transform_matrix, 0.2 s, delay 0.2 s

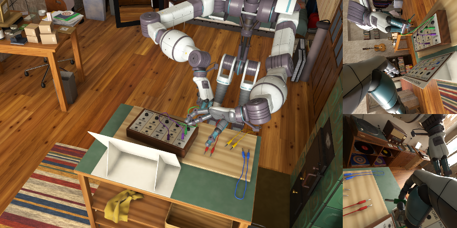R 751 -46 1090, 10 -10 -99, 78 63 1, 0, tips 24 43 133, 28 69 135, 9 56 79. L 993 13 1184, 66 -53 -53, 63 78 0, 119, tips 21 14 152, 30 -130 154, 6 -130 154. Base. Camera 1869 211 2044, -71 -26 -66, -38 92 4
right matrix: -0.620 0.779 0.099 0.751 0.772 0.627 -0.101 -0.046 -0.141 0.013 -0.990 1.090; gripper: 0.000; thumb: 0.024 0.043 0.133; index: 0.028 0.069 0.135; middle: 0.009 0.056 0.079
left matrix: -0.406 0.629 0.663 0.993 0.334 0.777 -0.533 0.013 -0.851 0.005 -0.526 1.184; gripper: 0.119; thumb: 0.021 0.014 0.152; index: 0.030 -0.130 0.154; middle: 0.006 -0.130 0.154
base: 0.000 0.000 0.000

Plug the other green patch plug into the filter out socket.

right matrix: -0.795 0.495 0.351 0.760 0.455 0.869 -0.194 -0.111 -0.402 0.005 -0.916 1.094; thumb: 0.028 0.064 0.122; index: 0.032 0.050 0.124
left matrix: -0.407 0.629 0.663 0.993 0.334 0.778 -0.533 0.013 -0.850 0.005 -0.526 1.184
